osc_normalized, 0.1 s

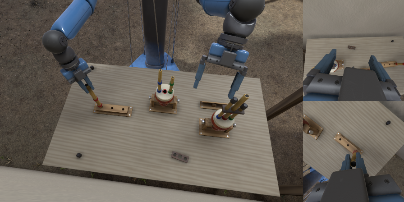R 571 -211 234, 23 25 -94, 74 -67 0, 17. L 631 258 424, 62 -15 -77, -23 -97 0, 94. Base. Camera 911 112 881, -43 -7 -90, -12 99 -2

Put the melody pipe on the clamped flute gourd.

[-0.035, 0.051, 0.084, -0.001, 0.000, -0.056, 1.00, 0.000, 0.000, 0.000, 0.000, 0.000, 0.000, -1.00, 0.000, 0.000, 0.000]
